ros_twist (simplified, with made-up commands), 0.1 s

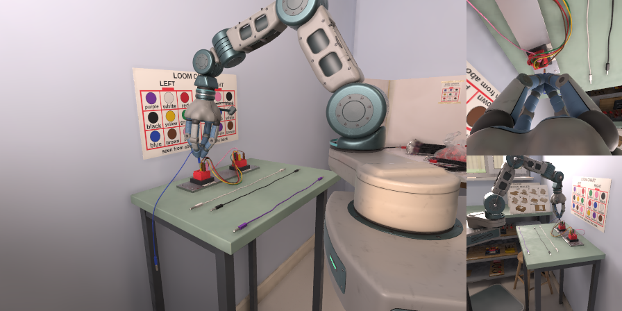R 516 -294 968, 17 2 -99, 10 99 4, 1, tips 0 -9 160, 10 0 161, 0 11 160, -11 0 160. Base. Camera 239 434 1120, 22 -95 -22, -98 -22 -4

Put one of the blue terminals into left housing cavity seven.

twist: {linear: {x: -0.005, y: -0.009, z: -0.044}, angular: {x: 0.00, y: 0.00, z: 0.00}}
gripper: {position: 0.000}
thumb: {thumb_x: 0.000, thumb_y: 0.000, thumb_z: 0.000}
index: {index_x: 0.000, index_y: 0.000, index_z: 0.000}
middle: {middle_x: 0.000, middle_y: 0.000, middle_z: 0.000}
ring: {ring_x: 0.000, ring_y: 0.000, ring_z: 0.000}
cmd_vel: {linear: {x: 0.000, y: 0.000}, angular: {z: 0.00}}
